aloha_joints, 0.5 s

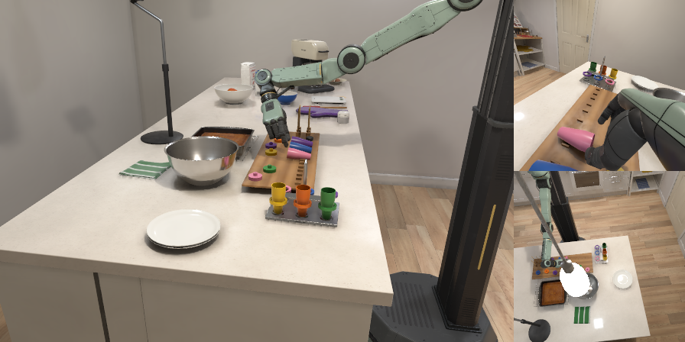R joints 4 51 30 37 -103 -86, 642 72 107, -38 1 -92, 0 100 1, 33, tips 20 20 148, 20 92 150, 8 52 89, -13 49 80. Torso joints 823. Base. Camera 496 1556 588, 16 -91 -38, -98 -17 0
[0.078, 0.892, 0.517, 0.639, -1.802, -1.493, 0.29, 0.020, 0.020, 0.148, 0.020, 0.092, 0.150, 0.008, 0.052, 0.089, -0.013, 0.049, 0.080, 0.823, 0.000, 0.000, 0.000]

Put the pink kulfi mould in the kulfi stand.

[0.078, 0.857, 0.488, 0.624, -1.744, -1.536, 0.29, 0.020, 0.020, 0.148, 0.020, 0.092, 0.150, 0.008, 0.053, 0.089, -0.013, 0.049, 0.080, 0.823, 0.000, 0.000, -0.001]
